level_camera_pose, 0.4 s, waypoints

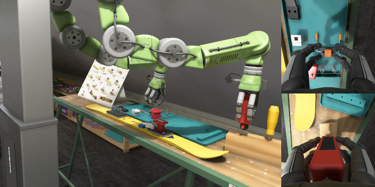R 393 243 862, -2 100 0, 55 1 83, 37, tips 18 -26 147, 18 27 146, -18 27 146, -18 -26 146. L 86 325 1340, -13 98 16, 76 0 65, 34, tips 18 25 146, 18 -25 146, -18 -26 146, -18 25 146. Base. Camera 1249, 1 20 98, 100 -4 0
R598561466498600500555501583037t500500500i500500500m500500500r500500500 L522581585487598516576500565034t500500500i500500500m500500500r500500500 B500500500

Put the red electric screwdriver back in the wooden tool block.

R598560466498600500555501583044t500494500i500505500m500505500r500495499 L522589585487598516576500565034r500499500
